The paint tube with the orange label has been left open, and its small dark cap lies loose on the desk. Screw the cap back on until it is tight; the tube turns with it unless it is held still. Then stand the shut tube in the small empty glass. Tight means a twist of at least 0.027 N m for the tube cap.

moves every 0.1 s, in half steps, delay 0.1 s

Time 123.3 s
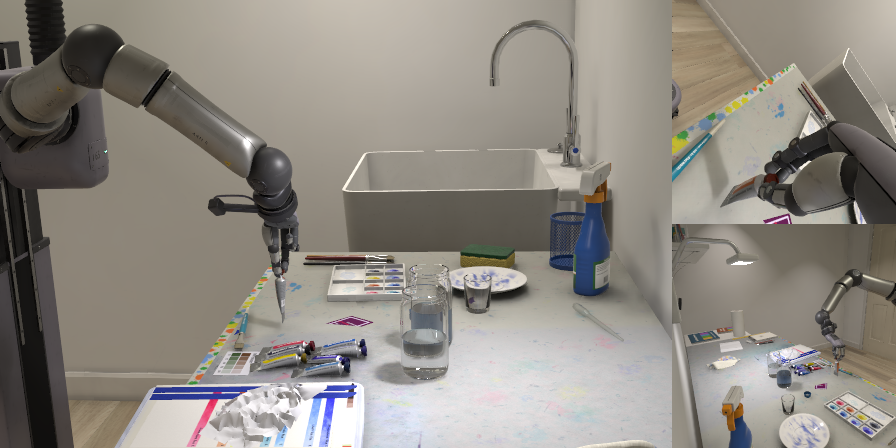C514 R474598593500600500506500600008t513528605i520547606m506549606r492536548e415509568

R499500502502456501500
R499500502500466500500
hold
R499498502500490500500
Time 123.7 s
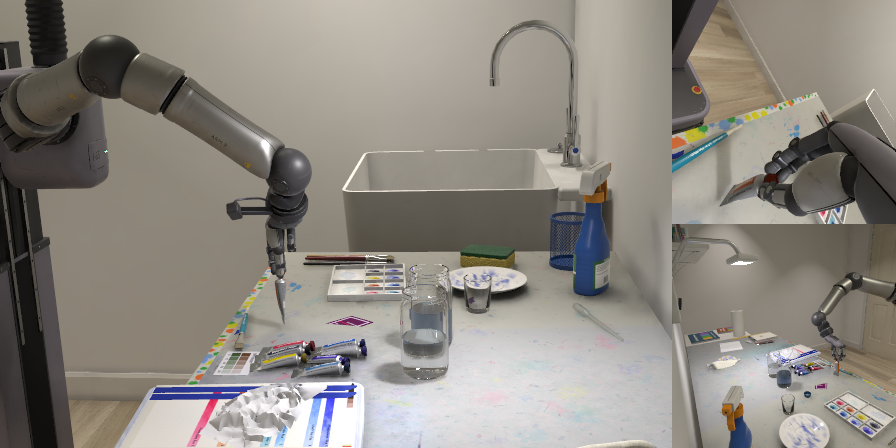C514 R474598593500600500483500598008t513528605i520547606m506549606r492536548e419513571

hold
hold
hold
R499498504
hold
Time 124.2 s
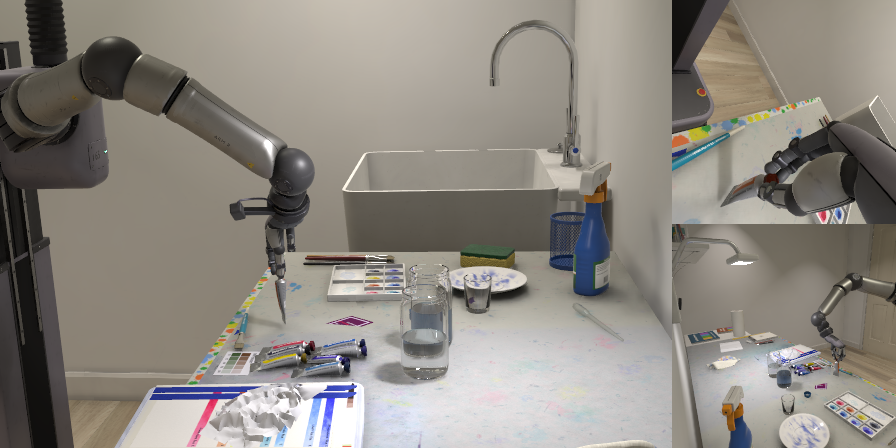C514 R474598593500600500478500598008t513528605i520547606m506549606r492536548e420514572

R497504503
R499508502
R499510502
R499508502
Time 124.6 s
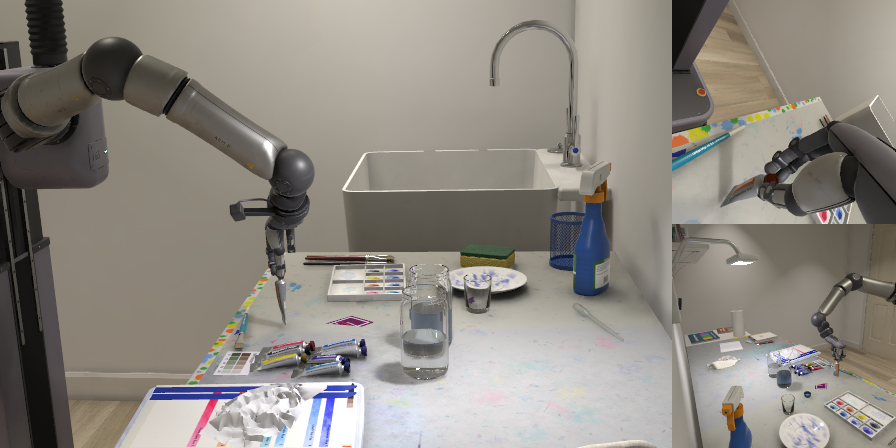C514 R473599593500600500478500598008t513528605i520547606m506549606r492536548e420514572

R499506502
R499506502
hold
R499504502498504499500
